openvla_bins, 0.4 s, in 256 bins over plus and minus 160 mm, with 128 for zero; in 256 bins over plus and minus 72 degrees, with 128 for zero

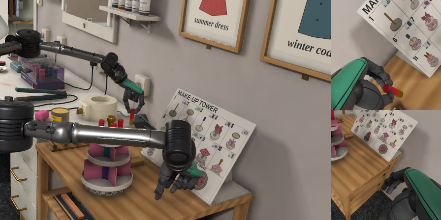R 0 188 945, -36 82 45, 54 -21 82, 38, tips 15 21 124, 23 74 125, 6 73 125, -10 40 66, -21 39 60. L -132 1 1634, -10 94 33, -95 0 -31, 10, tips 15 -33 124, 24 -58 125, 6 -58 125, -10 -41 58, -22 -41 53. Base. Camera 1432, 11 -94 -32

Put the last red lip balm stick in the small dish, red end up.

128 128 128 128 128 128 102 128 128 128 128 128 128 128 128 128 128 128 128 128 128 128 120 116 53 128 126 127 0 127 128 128 128 128 128 128 128 128 127 127 126 128 127 127 128 128 128
